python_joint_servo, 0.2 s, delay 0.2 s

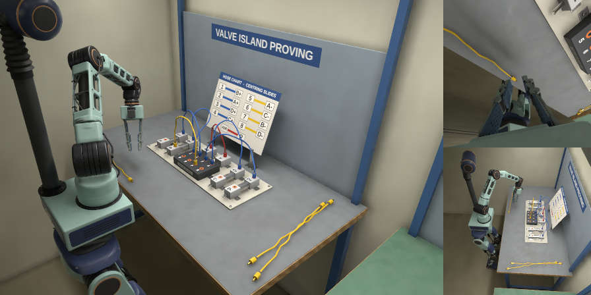R joints -69 45 -27 86 14 76 -20, 327 344 134, -20 -33 -92, 86 -51 0, 30. Torso joints 420. Base. Camera -257 -981 899, 56 67 -48, 77 -63 2
arm.servo_j([-1.203, 0.779, -0.468, 1.508, 0.237, 1.322, -0.345])
arm.gripper.move(0.030)
torso.move(0.420)
base.move(0.000, 0.000, 0.000)

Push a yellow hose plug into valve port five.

arm.servo_j([-1.285, 0.897, -0.442, 1.422, 0.144, 1.483, -0.406])
torso.move(0.421)
